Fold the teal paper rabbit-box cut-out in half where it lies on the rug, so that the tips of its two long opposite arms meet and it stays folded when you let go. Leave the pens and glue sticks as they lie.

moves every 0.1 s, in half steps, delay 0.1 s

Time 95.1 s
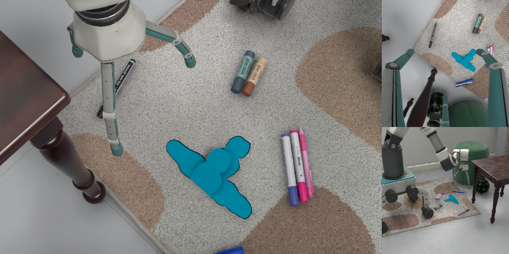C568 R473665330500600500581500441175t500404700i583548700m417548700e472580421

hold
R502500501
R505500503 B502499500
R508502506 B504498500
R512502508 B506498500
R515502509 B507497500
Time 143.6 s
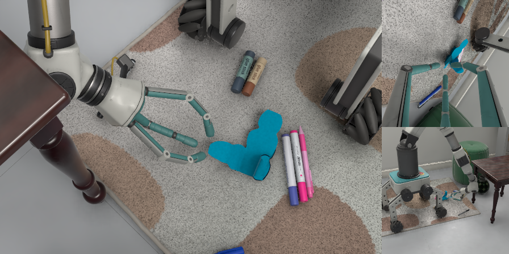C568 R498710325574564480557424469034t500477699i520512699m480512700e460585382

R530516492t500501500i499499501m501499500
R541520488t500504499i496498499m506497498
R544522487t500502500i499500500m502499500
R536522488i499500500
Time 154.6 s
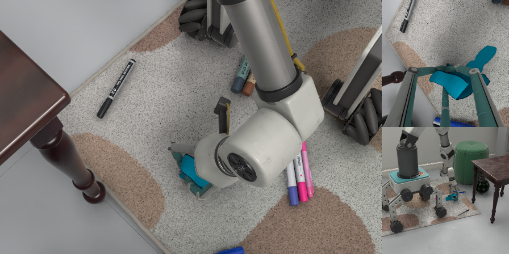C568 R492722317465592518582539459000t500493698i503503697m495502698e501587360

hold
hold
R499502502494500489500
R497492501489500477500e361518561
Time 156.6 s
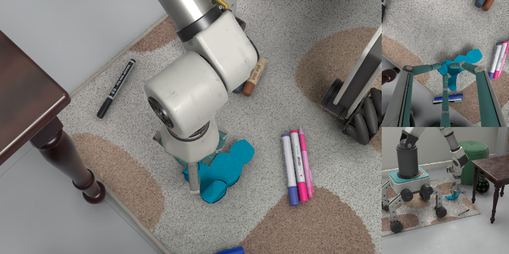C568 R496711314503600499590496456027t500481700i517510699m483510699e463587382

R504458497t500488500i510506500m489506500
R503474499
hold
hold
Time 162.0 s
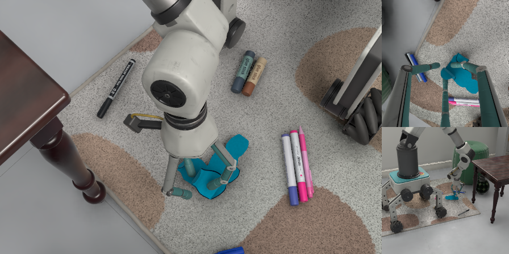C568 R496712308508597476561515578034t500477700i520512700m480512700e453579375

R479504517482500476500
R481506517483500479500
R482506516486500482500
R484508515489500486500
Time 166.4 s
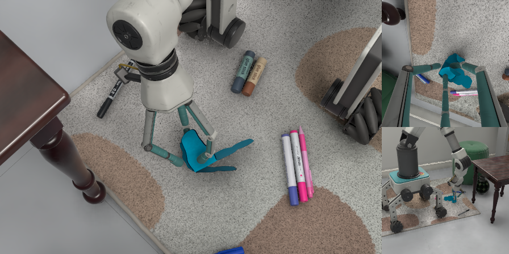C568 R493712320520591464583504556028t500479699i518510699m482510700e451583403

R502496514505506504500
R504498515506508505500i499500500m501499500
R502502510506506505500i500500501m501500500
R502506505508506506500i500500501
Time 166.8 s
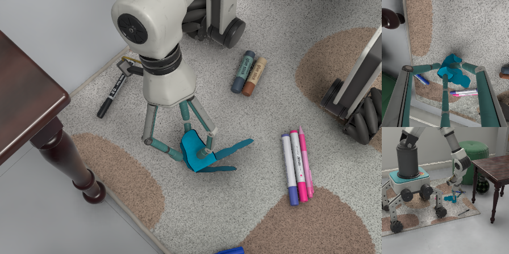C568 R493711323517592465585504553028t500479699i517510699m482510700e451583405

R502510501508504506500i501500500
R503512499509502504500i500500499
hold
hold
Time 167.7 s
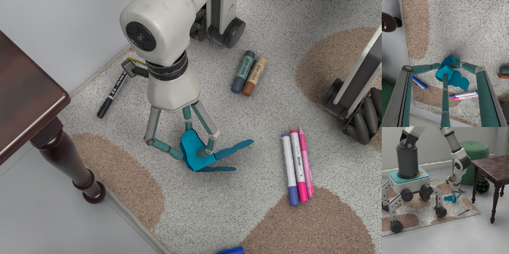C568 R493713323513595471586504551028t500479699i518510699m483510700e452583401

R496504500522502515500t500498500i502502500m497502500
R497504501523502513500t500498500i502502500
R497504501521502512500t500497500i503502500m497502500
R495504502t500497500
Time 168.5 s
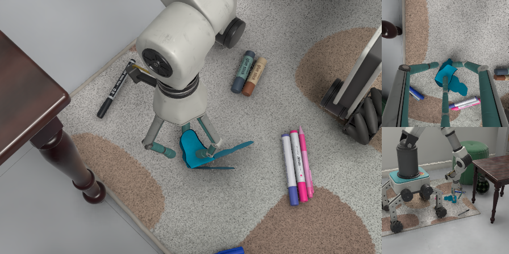C568 R492714325502599487586505550042t500472699i524514699m476514700e453583392

R493506506496502498500t500498500
R492508507493502497500t500496500i503502500m497502500
R492506507489502495500t500497500
R493508506487500494500t500496500i504502500m496502500
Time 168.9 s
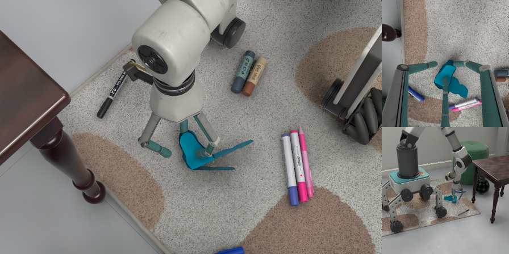C568 R491715326503599485587504549050t500469699i527516699m473516700e453583393

R493508506486500493500t500498500m498501500
R492508507486500493500t500496500i504502500m496502500
R492508507486500491500i502501500m498502500
R493508506486500491500t500495500i504502500m496503500
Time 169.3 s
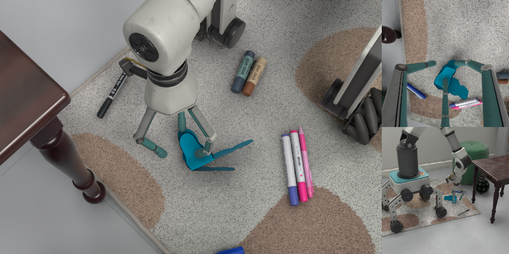C568 R490715326507597478587505549059t500464699i531518699m469517700e452583398

R492510507485502491500t500498500i502501500m498501500
R491510505484502492500t500496500i504503500m496502500
R494510508484502492500i503502500
R494510504484500492500t500496500i504502500m496502500
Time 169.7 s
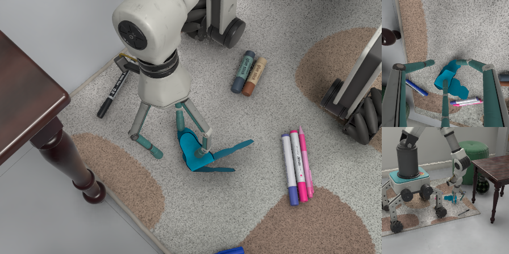C568 R489716327511595471588504548067t500460699i534520699m466520700e452583404

R495510506484500492500
R494510504484500492500t500498500i503501500m498501500
R496510505486500493500m499501500
R496508503t500499500
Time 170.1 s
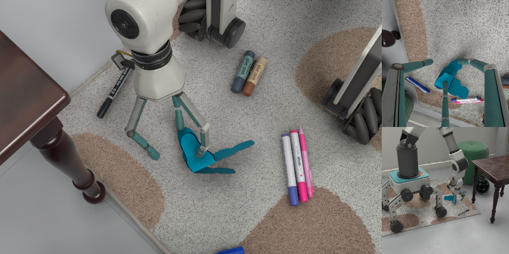C568 R488717327515592463588504547075t500456699i538522699m462522700e455585409

R499506502495500497500
hold
hold
hold
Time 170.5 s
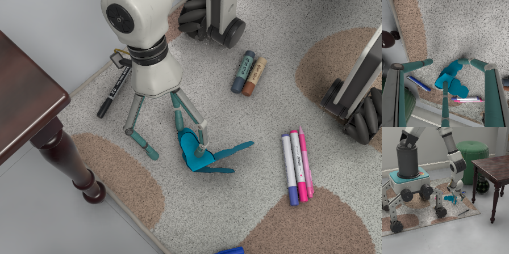C568 R488718327517590459588504547076t500455699i539522699m462522700e457585412

hold
R502502501491504500500
R500504504484506501500t500501500i499500500
R499504511480506500500
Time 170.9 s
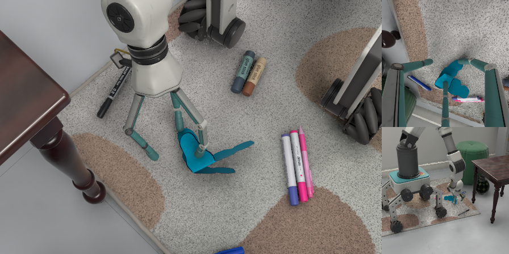C568 R488718327517589457589505546076t500455699i539522699m462522700e457586413

R494504513481504498500m501500500
R495504511483502494500t500505500i495497500m507496499
R495504511483502494500t500502500i500499501m502499500
R496504509482502492500
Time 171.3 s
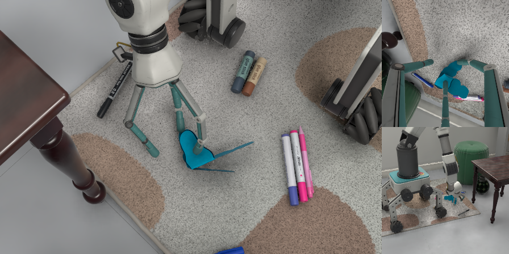C568 R488718328518584449590508544068t500459699i535520699m465520699e466588421

R495504511482502492500t500501500i499499500m501499500
R495504511484500492500t500501500i501500500m501499500
R497506512486500493500t500502500i499499500m502499500
R497506512487500494500t500503500i496498500m504498500
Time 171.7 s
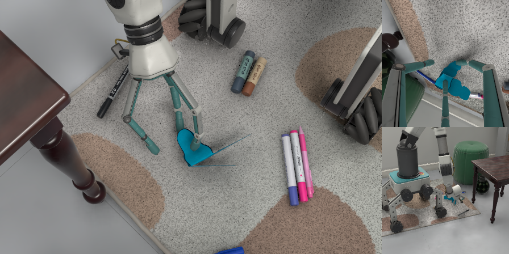C568 R487717329522578441590507543066t500460699i533519699m466520699e473590425

R499506511487500494500t500509498i490494498m510494498
R498506510486500493500t500515497i482489496m519489496
R498508510486500493500t500516497i482489496m518489496
R498508508489500495500t500497502i507504502m495503502
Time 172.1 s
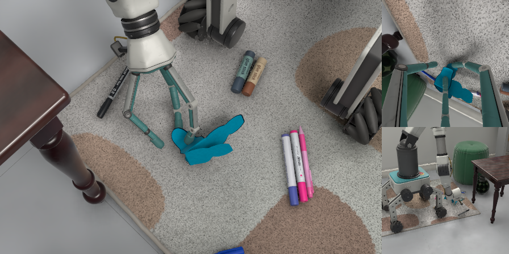C568 R487718330524574437590507542043t500470697i522513697m477514697e478591426

R500508509t500494503i511506504m490506504
R501508507496498498500m490506503
R501508507t500502501i500500501m500500501
R502508505t500503499i496498499m505497499
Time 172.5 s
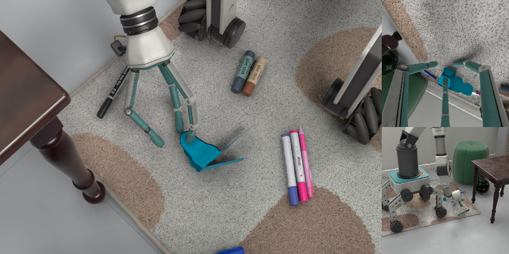C568 R487718332526570433590506542047t500469700i525514699m474515700e480592425

R502508505t500509498i489494498m513492497
R501510507t500516495i481489494m520488493
R499508506500498500500t500520494i476486491m524486491
R500508504t500494502i509505503m491506503
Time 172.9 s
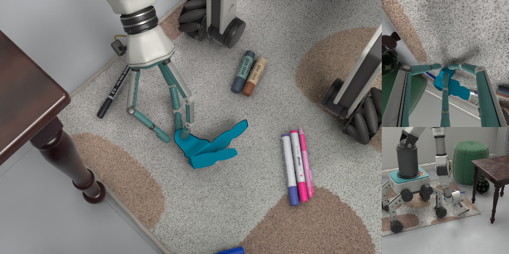C568 R488719333527570433590506543012t500484696i509505695m491505695e480592424

Rt500487505i517510506m483511506
Rt500486505i517511506m482512506
Rt500497501i505503501m494503501
Ri504503501m500500501
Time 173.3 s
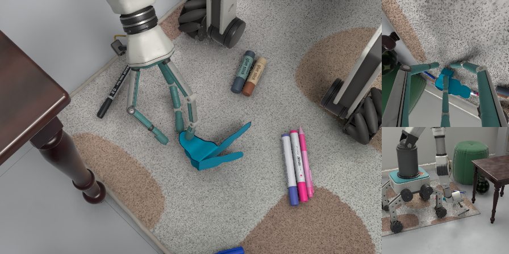C568 R488719333528569433590506544038t500474700i519511699m477514700e480592424

Ri505503502m502499500
hold
Ri506504502
Ri507504502
R500504500504502502500i508504501
R503500499513504501500
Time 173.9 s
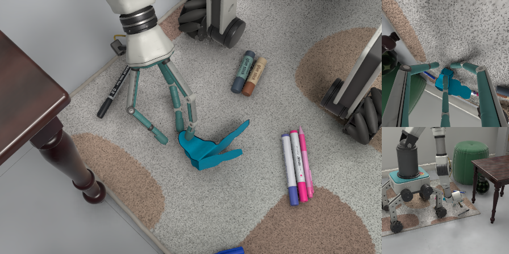C568 R487719333528570434590506544036t500474700i519511699m478513700e480592424

R504496497524506500500i509504502
R504494497531506499500i509504502
R504494497533508500500
R504494500536508499500
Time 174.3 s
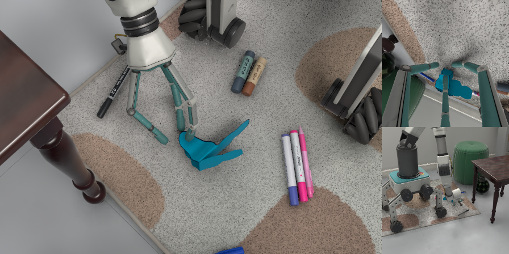C568 R488719333526576440591502542040t500474700i524514700m478513700e475590425

R504496500536510499500
R500496500536510499500i499500500
R501496503536508499500i495498499
R499496502536508499500i494497499
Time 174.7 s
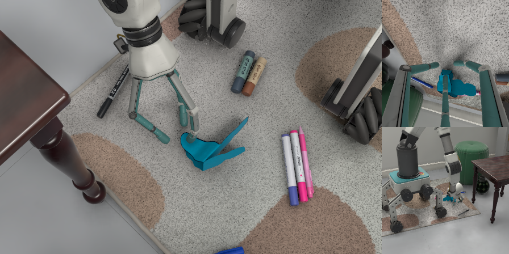C568 R489718333523586454593494537043t500474700i528516701m478513700e459586419

R497496501538508500500
R499498502538508500500
R499498502536506504500
R501500503532504508500e459460395
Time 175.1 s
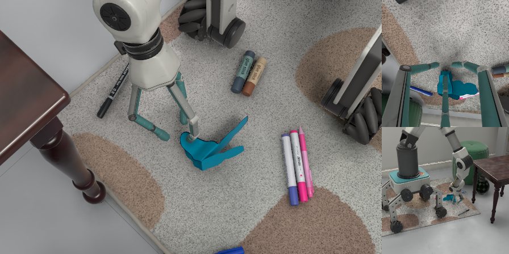C568 R489718333522593469594488530039t500474700i522513700m478513700e446579403

R500500500525502512500
R504502497522500515500
R502502496518500517500
R505502494518500517500
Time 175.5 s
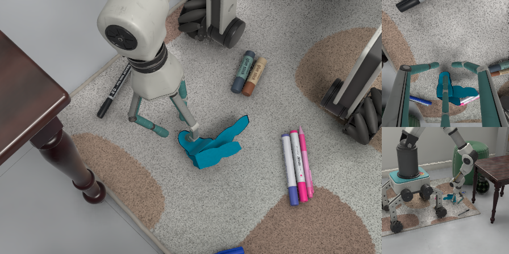C568 R488718335517597483596488526039t500474700i522513700m478513700e442576389

R504504495518500517500e509496453
R505504494517500517500
R506508496516498514500e518504471
R504508495513500515500e518504471
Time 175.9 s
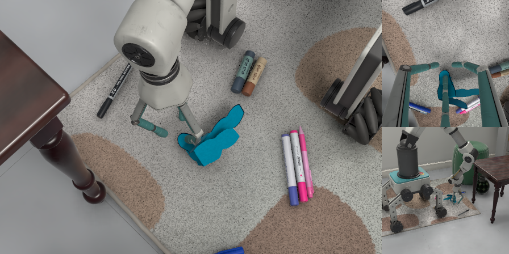C568 R488718335508599493597494526039t500474700i522513700m478513700e445576381

R504508495512500512500e517502473
R504508497
hold
hold
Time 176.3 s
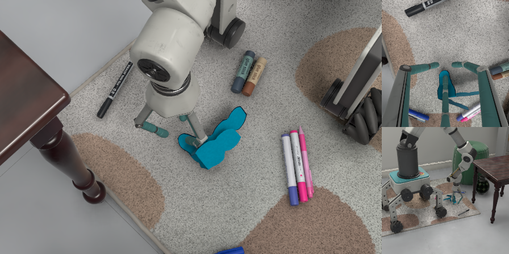C568 R488719334501600499597499526039t500474700i522513700m478513700e449577377

hold
R503502499506496507500
R503504495510492511500e514502480
R503504493515488516500e526510477
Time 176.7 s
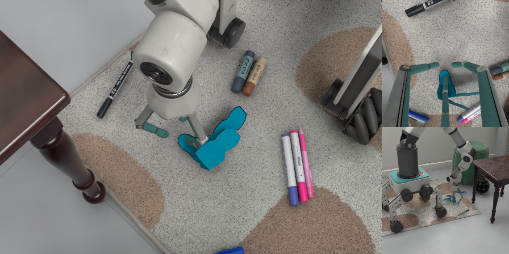C568 R488719334500600500597500526039t500474700i522513700m478513700e450577376

R503506493516488518500
R505506494517488519500
R503506493516488518500
R506504492513490515500
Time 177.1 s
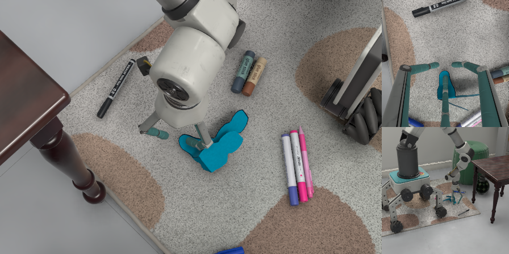C568 R488720334491599508595506532039t500474700i522513700m478513700e456580372

R508504493
R511504492506498507500
R510504493505498504500
R511502492503498504500
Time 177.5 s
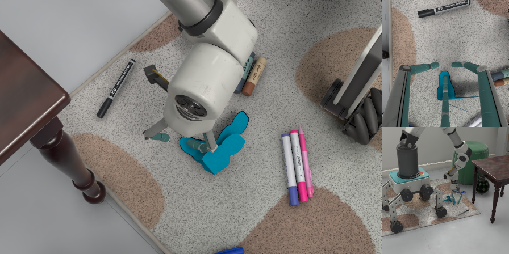C568 R489720333484598513593510536039t500474700i522513700m478513700e461581367

R509502491503498504500
R509502491503498504500
R511502492503498504500
hold
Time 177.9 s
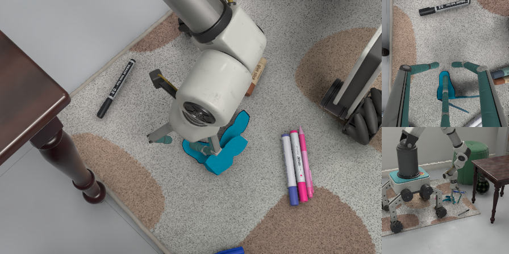C568 R490720332482597515592511537039t500474700i522513700m478513700e464581365

R504502497501500503500
Rm499500499
hold
hold
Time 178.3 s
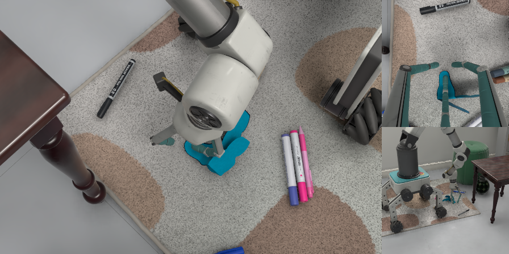C568 R491720331481597515592512538038t500474700i522513700m478513699e466581365

hold
R500506500
R500508500m500500501
R500512500
R503512499
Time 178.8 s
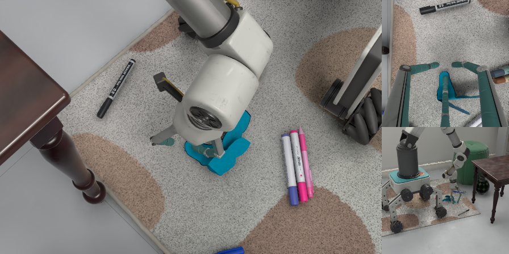C568 R491721331481597515592512538039t500474700i522513700m478513699e466582365

R504510497
R505508498
R506506496
R508506497m497502501
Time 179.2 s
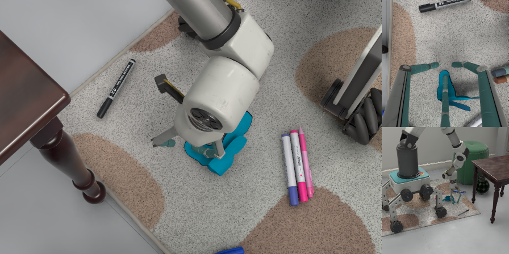C568 R491721331481597515592512538037t500474700i522513700m481511699e467582364

R509504495m496503502
R509504495m494503502
R509504495m493504502
R509504495m493505502
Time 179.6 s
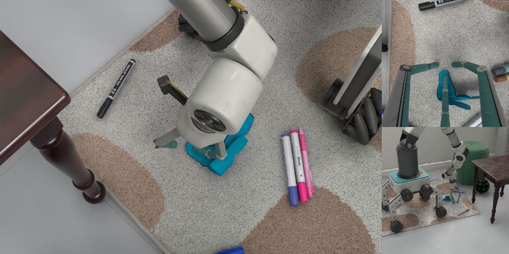C568 R492721330481597515592512538036t500474700i522513700m481510699e468582364

Rm492505502
hold
Rm491506502
hold
Rm491506503
Rm490506503
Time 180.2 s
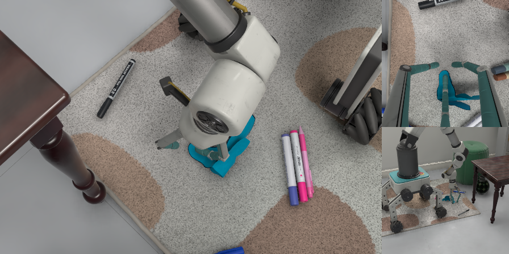C568 R493721330481597515592512538037t500474700i522513700m480511699e469582364

hold
R503506499m490507503
R505506498m489507503
R506506496
R509506495m488507503
R511506494m488508503
R511506494
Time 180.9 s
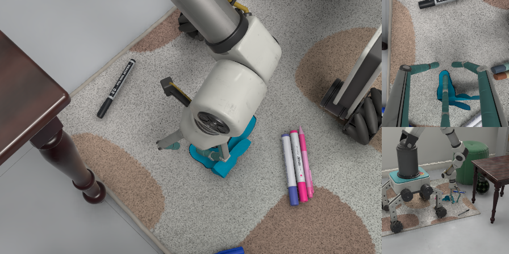C568 R494721330481597515592512538037t500474700i522513700m480512699e469582364

R511506494m487508503
R511506494
R511506494m486509503
R511506494
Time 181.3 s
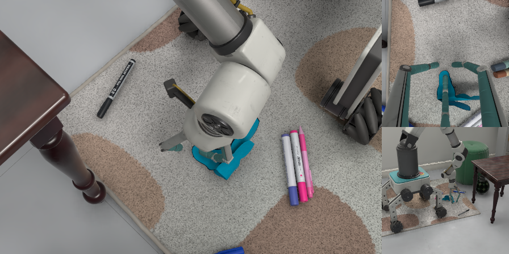C568 R495721329481597515592512538037t500474700i522513700m480512699e470583363

R511506496m486509503
Rm486509503
Rm486509503
Rm486509503
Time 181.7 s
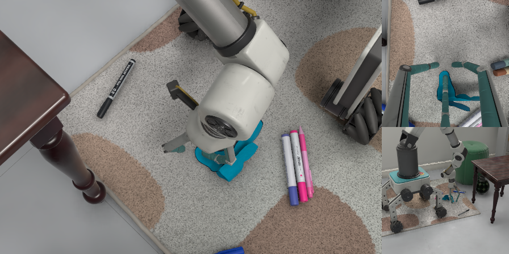C568 R496721328481597515592512538038t500474700i522513700m479512699e471583363

Rm485509503
hold
hold
Rm485510503
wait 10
Rm485510504
hold
hold
R501506498502496501500
R497506496502490501500
R494506495502482501500
R493506492500476500500e493500506
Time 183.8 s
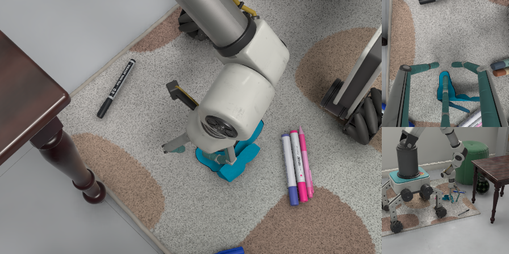C568 R496721328481597515591512539039t500474700i522513700m478513700e471583362

R493508488500468500500e493500506
R490508484499462502500m484507503
R489508481499458502500m484505503e493498501
R488508479499454502500e493500506
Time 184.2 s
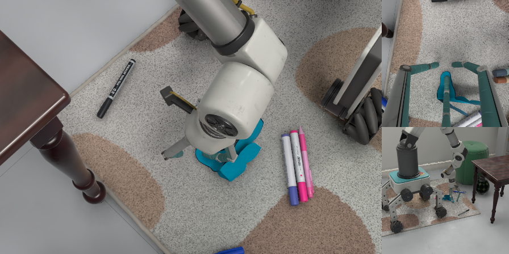C568 R495721327480597512586511550040t500474700i522513700m479517700e471583363

R488508479499454502500m482501503e493500506
R489508477499454502500m483500503e493502506
R490508475499456502500e494502508
R491510476499458502500m485497503
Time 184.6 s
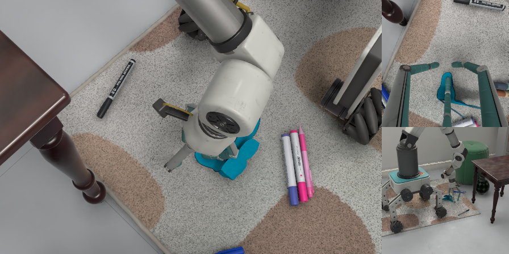C568 R493721324478597507571511570042t500474700i522513700m479521700e470583364

R493510481498470504500m486495503
R494510489498482504500m486493502
Rm487492502
Rm487491502
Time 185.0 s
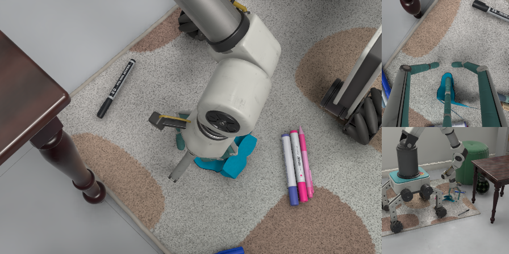C568 R492721321477597502554511583043t500474700i522513700m478522700e470583365

Rm487489502
Rm488488502
Rm489489502
R497508496m491492502
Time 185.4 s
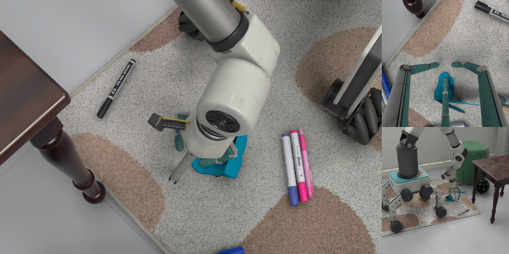C568 R492721320477597502553511584041t500474700i522513700m474514700e470583365

Rm492495502
R498508499500500500500m493497502
R501508503499500497500i501500500m493498502
R499506506499502493500t500495500i504502500m490502502
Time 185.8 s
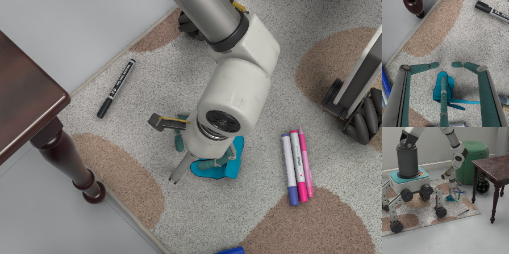C568 R492721320477597501553512584040t500474700i522513700m474509700e470583365

R497506507500502491500t500499500i500500499m493501502
R489506508499502488500t500495500i504502500m488505502
R486506507500500487500t500498500i501501500m490505501
R482508505500500487500t500495500i505503500m486509501
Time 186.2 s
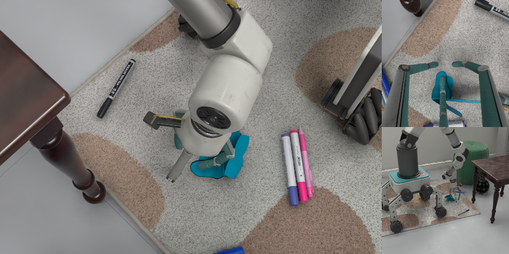C568 R492721321481598501554509584044t500471700i524514699m472506700e467583366

R480508504500500487500t500491500i508505500m482512500
R483508503499500488500t500491500i509505500m482514500
Rm484513500
Rm489512500
